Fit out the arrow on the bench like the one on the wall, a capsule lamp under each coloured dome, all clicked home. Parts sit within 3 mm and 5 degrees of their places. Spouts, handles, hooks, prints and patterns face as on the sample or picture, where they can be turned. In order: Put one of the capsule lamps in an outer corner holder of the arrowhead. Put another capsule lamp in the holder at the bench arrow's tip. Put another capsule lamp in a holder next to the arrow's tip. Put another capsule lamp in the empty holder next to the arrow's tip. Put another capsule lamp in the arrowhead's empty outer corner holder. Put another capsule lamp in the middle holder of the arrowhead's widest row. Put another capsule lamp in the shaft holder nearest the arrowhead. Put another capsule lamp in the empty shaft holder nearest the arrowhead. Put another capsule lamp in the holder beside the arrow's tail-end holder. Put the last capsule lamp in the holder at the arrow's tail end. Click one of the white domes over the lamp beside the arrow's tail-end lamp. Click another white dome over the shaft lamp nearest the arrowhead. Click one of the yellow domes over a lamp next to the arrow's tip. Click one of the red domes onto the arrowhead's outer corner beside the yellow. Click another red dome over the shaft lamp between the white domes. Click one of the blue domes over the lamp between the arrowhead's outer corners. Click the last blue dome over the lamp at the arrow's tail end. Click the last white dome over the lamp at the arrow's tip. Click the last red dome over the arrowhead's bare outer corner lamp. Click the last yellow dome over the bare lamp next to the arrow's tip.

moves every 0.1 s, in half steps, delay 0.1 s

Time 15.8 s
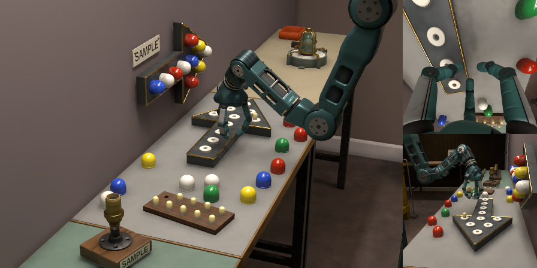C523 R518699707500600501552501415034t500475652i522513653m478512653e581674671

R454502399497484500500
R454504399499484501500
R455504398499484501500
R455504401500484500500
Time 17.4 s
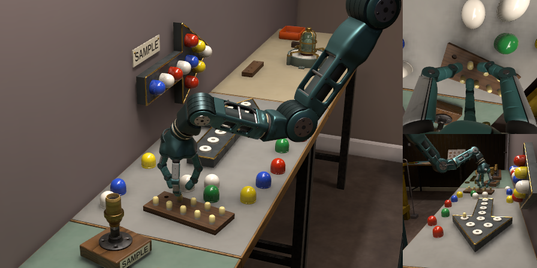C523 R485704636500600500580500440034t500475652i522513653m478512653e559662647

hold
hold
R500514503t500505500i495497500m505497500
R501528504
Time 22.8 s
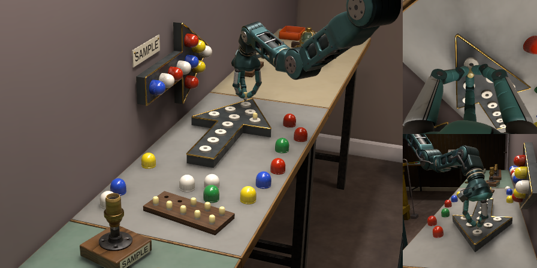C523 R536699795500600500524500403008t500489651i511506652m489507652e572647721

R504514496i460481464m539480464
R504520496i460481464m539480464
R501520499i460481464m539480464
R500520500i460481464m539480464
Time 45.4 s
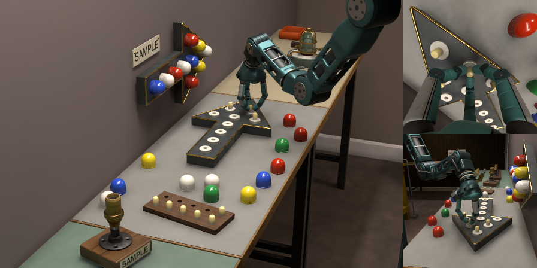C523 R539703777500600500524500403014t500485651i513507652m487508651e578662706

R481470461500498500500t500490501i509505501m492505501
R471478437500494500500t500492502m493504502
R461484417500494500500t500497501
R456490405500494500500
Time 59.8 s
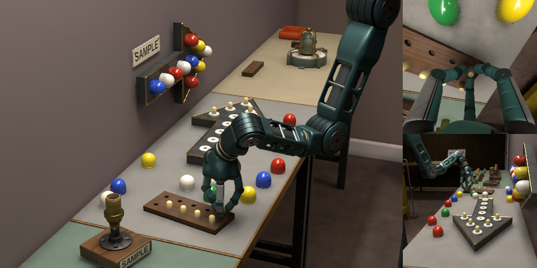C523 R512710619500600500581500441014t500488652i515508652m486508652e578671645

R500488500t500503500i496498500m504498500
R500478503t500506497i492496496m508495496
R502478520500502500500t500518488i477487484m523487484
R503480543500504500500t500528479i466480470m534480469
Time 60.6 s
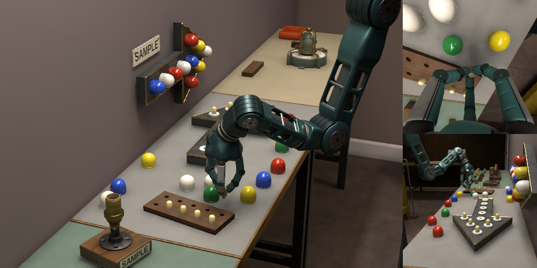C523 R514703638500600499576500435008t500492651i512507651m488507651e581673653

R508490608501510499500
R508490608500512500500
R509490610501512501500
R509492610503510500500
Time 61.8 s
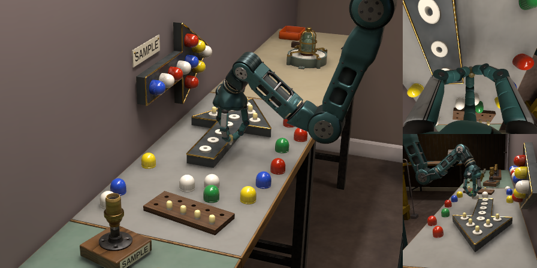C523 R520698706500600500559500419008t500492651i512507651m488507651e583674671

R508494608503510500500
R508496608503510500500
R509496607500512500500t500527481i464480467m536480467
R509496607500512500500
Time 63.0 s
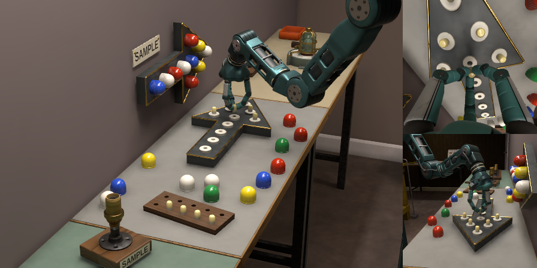C523 R525698766501600499541499409007t500492651i512507651m488507651e572661702

R500500500501500501500t500526481i464481467m536481467
Ri464481467m536481467
Ri464481467m536481467
Ri464481468m536481467
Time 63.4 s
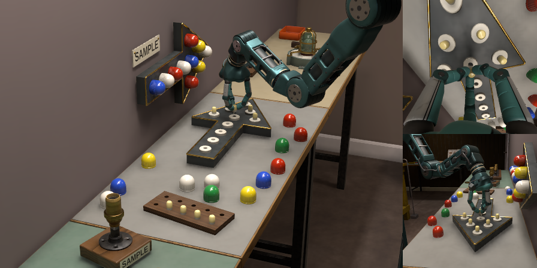C523 R525698766500600500541500409007t500491651i512507651m488507651e573661702

R499502499i464481468m536481467
R500508500i464481468m536481467
R501516501i464481468m536481467
R501518501t500526482i464481468m536481467
R500518500i464481468m536481467
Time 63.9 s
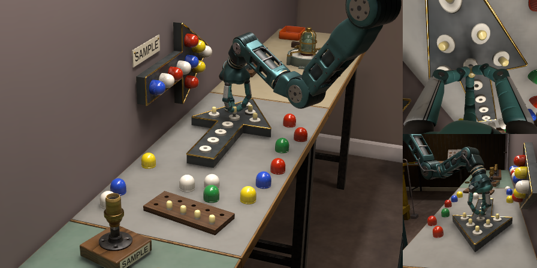C523 R525701766500600500541500409007t500491651i512507651m488507651e573662701

R500520500i464481468m536481467
R500522497i464481468m536481467
R502524496i464481468m536481467
R503532495i464481468m536481468
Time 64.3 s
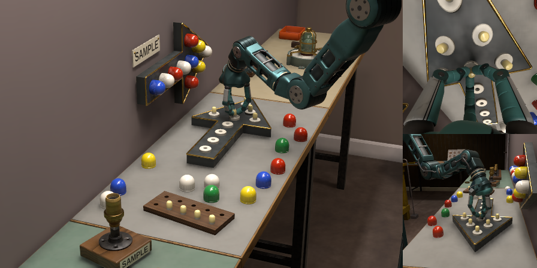C523 R525703766499600501541501409007t500491651i512507651m489507651e573662701

R503540492t500528480i465480469m535480469
R503548492
R505548490
R505546490
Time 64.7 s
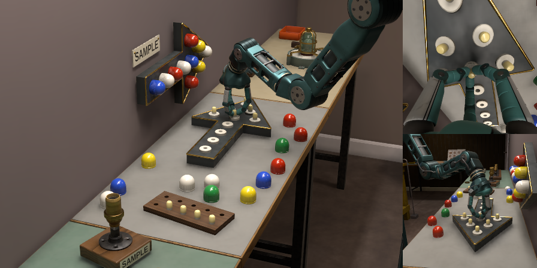C523 R525704766498600503541503409007t500492650i512507650m489507650e574663701

hold
hold
R502528493t500515491i480489488m520489487
R500512494t500500501i499500500m501500500
R500506497t500499500i501500500m499500500
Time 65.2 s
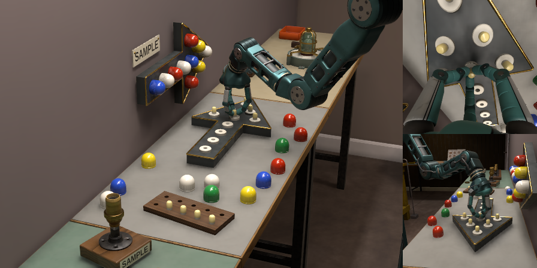C523 R525704766499600501541502409008t500491651i512507650m488507651e574662701

R500500497t500499500
R500488497t500498499i501500500m499500500
R499478493t500498499m499501499
R492474475t500489499i508505500m492505500
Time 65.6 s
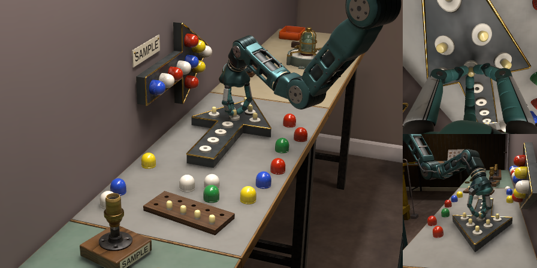C523 R525702766500600500541500409014t500487651i515508651m486508651e573662701

R486480454t500487501i509505501m492505501
R477490429i507504502
R473494412500498500500i502501501
R469496402t500499501m499501501
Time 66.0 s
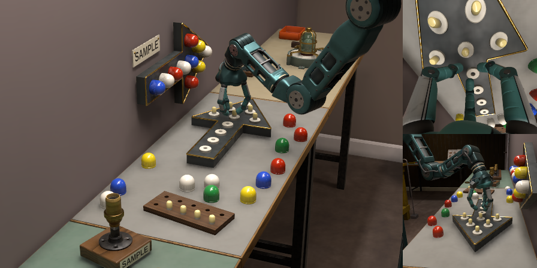C523 R520698752500600500542500409034t500475652i522513652m479512652e573665694

R466498399
R465498397499498499500
R467500396
R467502396500498500500
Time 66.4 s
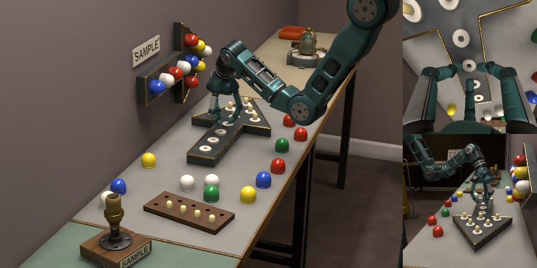C523 R513698729500600501543500410034t500475653i522512652m478513652e572668683

R468502397
R468500397497498500500
R465502397
R465502397500498500500
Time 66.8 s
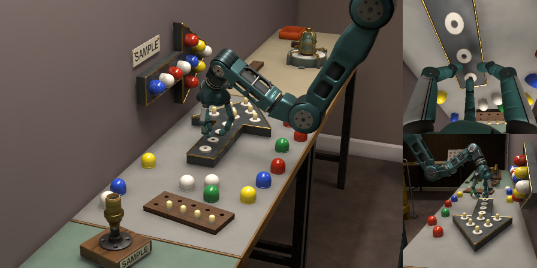C523 R505698707500600500544500410034t500475653i522512652m478513652e570669674

R467502396500498500500
R467502396
R467504396497498500500
R466504399
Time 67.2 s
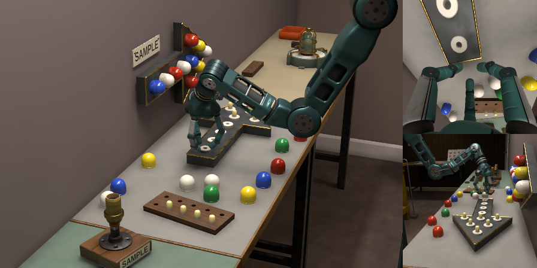C523 R498699685500600500545500411034t500475653i522512652m478513652e566668666

R465504397500498500500
R467504396500498500500
R467504396
R468504397499498501500
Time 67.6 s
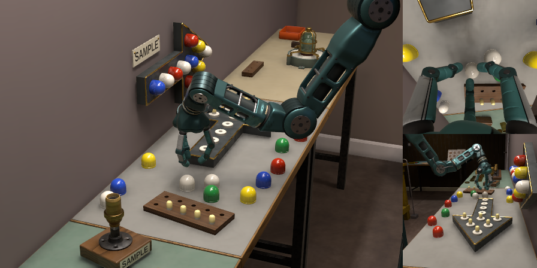C523 R491699665500600501546501411034t500475653i522512652m478513652e561665659

R468506397
R466508399499498499500
R466508399499498499500
R470508409499498501500
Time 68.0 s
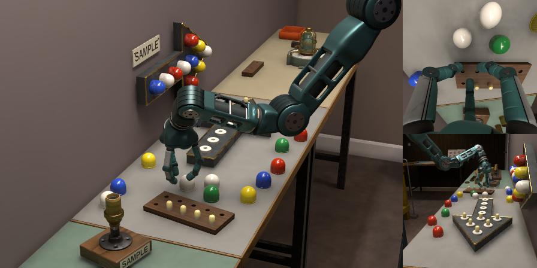C523 R484701643501600501547500412034t500475653i522512652m478513652e554659648

R475510421499498501500
R481510442
R488510462
R494508481
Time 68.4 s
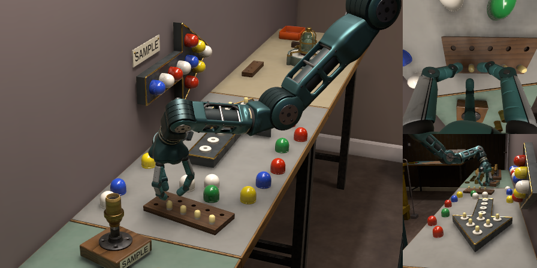C523 R479703627501600500548500412034t500475653i522512652m478513652e548651639

R498506494
hold
hold
hold
R500516503t500505500i496498500m504498500
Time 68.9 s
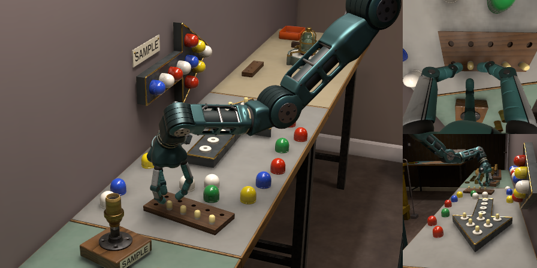C523 R478704626500600500548500412034t500475653i522512652m478513652e547649637

R501528504
R503528503t500505500m504498500
R500520500t500505500i496498500m504497500
R500510500t500505500i496498500m504498500
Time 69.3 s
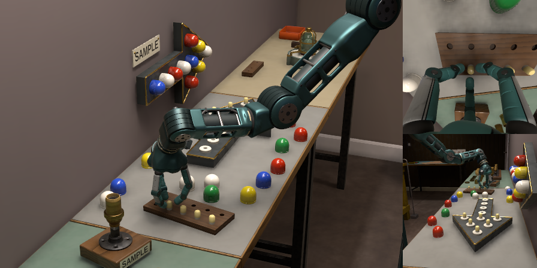C523 R479709626500600500548500412025t500480653i518510652m482511652e547649638

Rt500505500i496498500m504497500
Rt500505500i496498500m505497500
Rt500505500i496498500
Rt500505500i496498500m505497500
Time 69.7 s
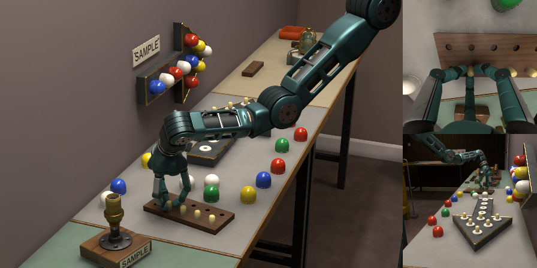C523 R478710626500600500548500412014t500486653i514508652m486508653e547649638

R500498500t500506497i493496496m508496496
R500490500t500518489i478487485m523487484
R501478501t500528480i466480470m535480469
R506470516t500530478i463479466m537479465
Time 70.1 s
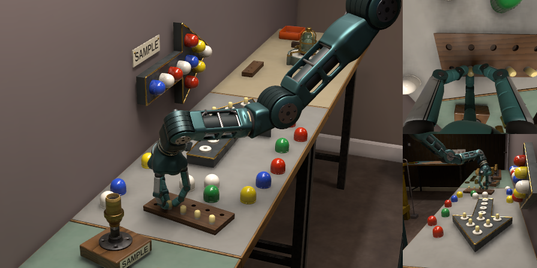C523 R478708626500600500548500412009t500489652i512507652m488507652e547650638

R512470535
R518474559
R524476578t500528480
R528480592
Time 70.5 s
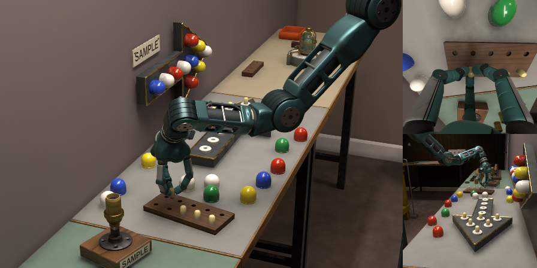C523 R481703633500600500548500412008t500490651i512507651m489506652e550654642

R531484598
R534488601
R534488601
R531490601
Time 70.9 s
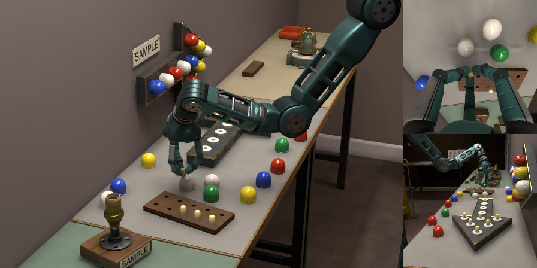C523 R489699657500600499548500412008t500490651i512507651m489506652e559664655

R531492601
R532494603501498499500
R534494601
R532494603
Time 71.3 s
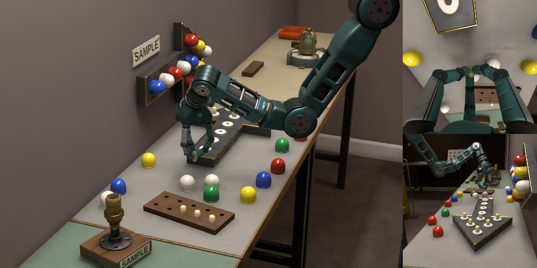C523 R496697679500600500549500413008t500490651i512507651m489506652e565667665

R531496601
R534496601
R534496601
R532498603501500501500
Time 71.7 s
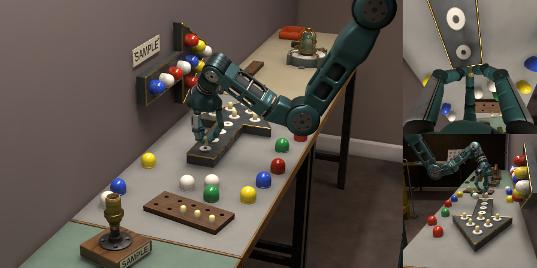C523 R502696698501600500549499413008t500490651i512507651m489506652e568669671

R531500601
R532500603t500527480i464480467m537480465
R532500603i463480467m537480465
R532500600i463480467m537480465
